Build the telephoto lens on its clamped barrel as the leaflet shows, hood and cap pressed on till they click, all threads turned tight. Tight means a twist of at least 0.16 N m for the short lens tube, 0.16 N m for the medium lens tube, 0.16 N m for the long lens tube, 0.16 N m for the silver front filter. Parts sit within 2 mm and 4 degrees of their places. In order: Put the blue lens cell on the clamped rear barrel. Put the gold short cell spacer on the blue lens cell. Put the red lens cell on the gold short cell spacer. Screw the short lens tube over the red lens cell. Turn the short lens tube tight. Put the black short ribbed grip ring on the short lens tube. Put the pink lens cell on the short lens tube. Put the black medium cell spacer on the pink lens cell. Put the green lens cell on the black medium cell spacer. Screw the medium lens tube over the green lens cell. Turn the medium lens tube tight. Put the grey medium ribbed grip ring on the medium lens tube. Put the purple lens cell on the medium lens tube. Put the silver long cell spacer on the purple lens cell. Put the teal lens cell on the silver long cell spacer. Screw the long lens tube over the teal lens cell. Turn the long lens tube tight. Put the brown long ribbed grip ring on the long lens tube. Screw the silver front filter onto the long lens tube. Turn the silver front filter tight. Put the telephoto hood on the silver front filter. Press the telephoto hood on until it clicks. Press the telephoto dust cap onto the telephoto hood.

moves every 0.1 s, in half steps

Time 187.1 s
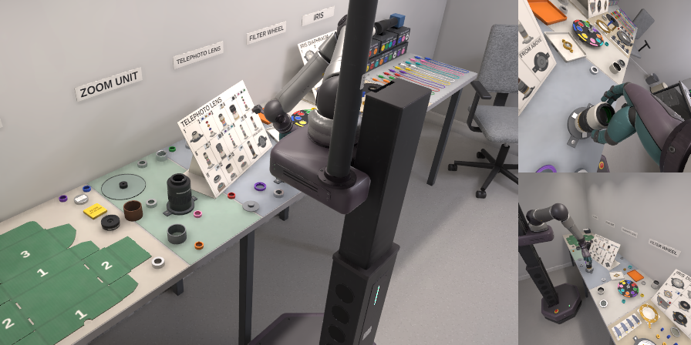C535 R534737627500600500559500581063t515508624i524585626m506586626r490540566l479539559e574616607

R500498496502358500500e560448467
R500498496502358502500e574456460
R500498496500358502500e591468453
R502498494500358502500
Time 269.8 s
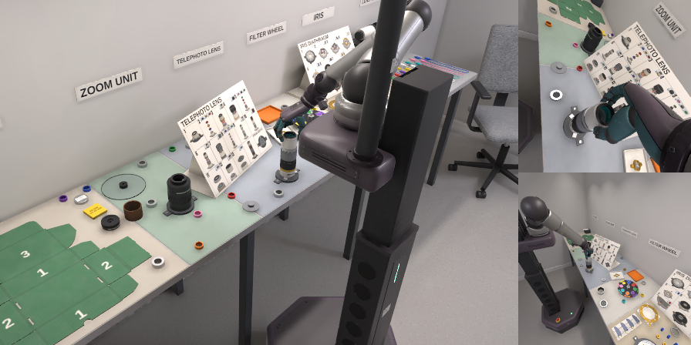C535 R533723626500600499400500497046t514516624i524577625m506576625r490543556l478542551e618606616

R494500498500634500500e370412527
R496500500500642500500
R498500502502646500500t506520497i500495499m501495499
R500502502502646498500e372508543
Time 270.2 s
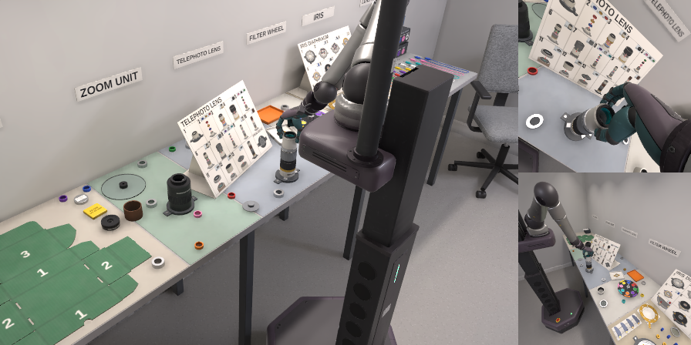C535 R533723627498600498426500567046t511513624i523574625m505574624r490543556l478542551e598595620

R502502500502646496500
R502502500502646496500e392546542
R500502498502644496500
R500502500500644496500t508521497m500495499e420564532
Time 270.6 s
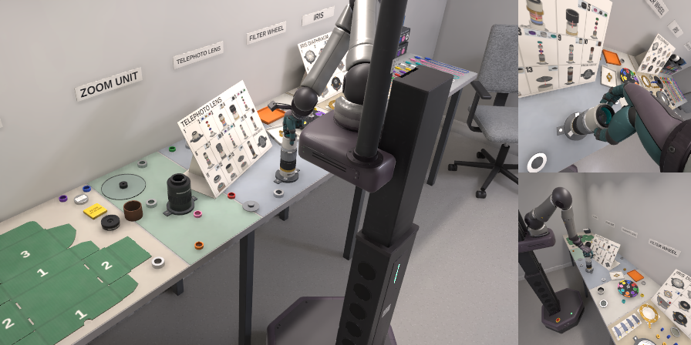C535 R533723627498600500498500600046t512513624i524574625m506575625r490543556l478542551e581600627

R498500500500644498500
R498500500500646498500e457566524
R498500500500646498500
R498502500500646498500
